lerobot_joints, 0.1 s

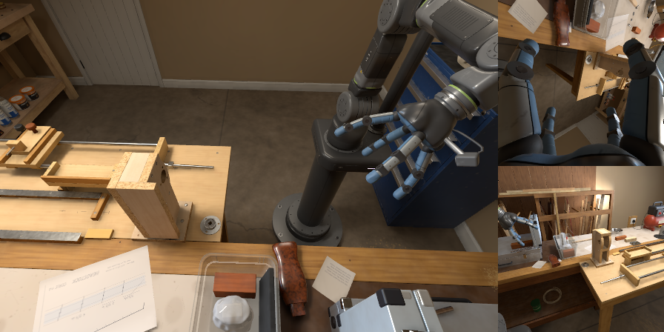R joints -8 0 -7 89 141 -82 -56, 463 -148 1194, 18 -62 -76, -56 -70 44, 150, tips 0 -86 147, 86 0 147, 0 86 147, -86 0 147. Camera 794 -387 1560, -65 -2 -76, -3 100 1
{"j1.pos": -8.3, "j2.pos": -0.2, "j3.pos": -7.2, "j4.pos": 88.7, "j5.pos": 140.9, "j6.pos": -81.7, "j7.pos": -55.7, "grip.pos": 100, "thumb_x.pos": 0.0, "thumb_y.pos": -85.8, "thumb_z.pos": 146.7, "index_x.pos": 85.6, "index_y.pos": 0.0, "index_z.pos": 146.7, "middle_x.pos": 0.0, "middle_y.pos": 85.6, "middle_z.pos": 146.7, "ring_x.pos": -85.6, "ring_y.pos": 0.0, "ring_z.pos": 146.7}

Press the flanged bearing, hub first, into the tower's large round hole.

{"j1.pos": -6.0, "j2.pos": 2.4, "j3.pos": -8.6, "j4.pos": 90.2, "j5.pos": 140.0, "j6.pos": -79.6, "j7.pos": -49.6, "grip.pos": 100, "thumb_x.pos": 0.0, "thumb_y.pos": -85.8, "thumb_z.pos": 146.7, "index_x.pos": 85.6, "index_y.pos": 0.0, "index_z.pos": 146.8, "middle_x.pos": 0.0, "middle_y.pos": 85.6, "middle_z.pos": 146.8, "ring_x.pos": -85.6, "ring_y.pos": 0.0, "ring_z.pos": 146.8}
